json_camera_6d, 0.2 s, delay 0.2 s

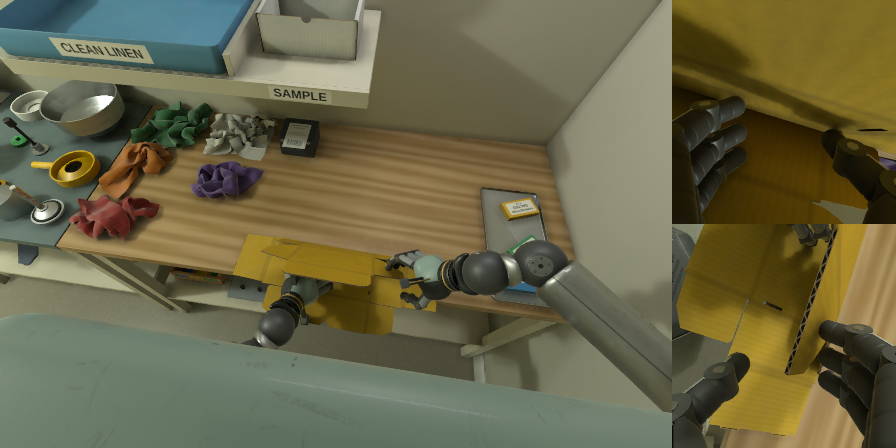R 156 133 732, -43 22 88, -22 -97 13, 54, tips 0 -37 145, 23 35 146, 0 35 147, -23 35 147. L -58 118 850, 29 -42 86, -95 -5 30, 59, tips 0 39 144, 23 -38 147, 0 -38 147, -23 -38 147. Base. Head 8 59. Camera 815, 0 -52 -86
{"right": {"position": [0.156, 0.133, 0.732], "rotation": [-0.875, 0.139, -0.464, -0.223, -0.966, 0.129], "gripper": 0.054, "thumb": [0.000, -0.037, 0.145], "index": [0.023, 0.035, 0.146], "middle": [0.000, 0.035, 0.147], "ring": [-0.023, 0.035, 0.147]}, "left": {"position": [-0.058, 0.118, 0.850], "rotation": [0.086, 0.905, 0.417, -0.954, -0.046, 0.296], "gripper": 0.059, "thumb": [0.000, 0.039, 0.144], "index": [0.023, -0.038, 0.147], "middle": [0.000, -0.038, 0.147], "ring": [-0.023, -0.038, 0.147]}, "base": [0.000, 0.000, 0.000], "head": [0.147, 1.028]}

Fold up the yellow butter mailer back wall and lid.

{"right": {"position": [0.156, 0.157, 0.738], "rotation": [-0.874, 0.254, -0.414, -0.321, -0.942, 0.099], "gripper": 0.054, "thumb": [0.000, -0.036, 0.144], "index": [0.023, 0.034, 0.146], "middle": [0.000, 0.035, 0.146], "ring": [-0.023, 0.036, 0.147]}, "left": {"position": [-0.060, 0.123, 0.857], "rotation": [0.093, 0.911, 0.402, -0.952, -0.037, 0.304], "gripper": 0.068, "thumb": [0.000, 0.048, 0.145], "index": [0.023, -0.038, 0.147], "middle": [0.000, -0.039, 0.147], "ring": [-0.023, -0.039, 0.147]}, "base": [0.000, 0.000, 0.000], "head": [0.147, 1.028]}
